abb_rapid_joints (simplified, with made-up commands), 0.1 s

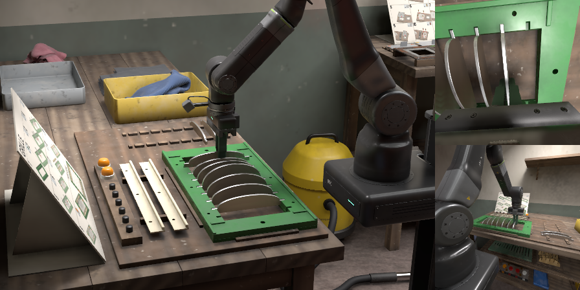R joints 8 35 102 0 43 -9, 462 -125 912, 0 0 -100, 1 -100 0, 5. Torso joints 469. Base. Camera 968 1551 1625, -26 -89 -36, -96 28 0
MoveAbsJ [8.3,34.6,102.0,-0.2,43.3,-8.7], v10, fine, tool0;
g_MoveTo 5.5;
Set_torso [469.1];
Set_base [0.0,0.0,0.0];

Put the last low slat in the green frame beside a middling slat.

MoveAbsJ [8.2,35.5,102.4,-0.2,42.0,-8.6], v50, fine, tool0;
g_MoveTo 0.5;
Set_base [0.2,-0.1,0.0];
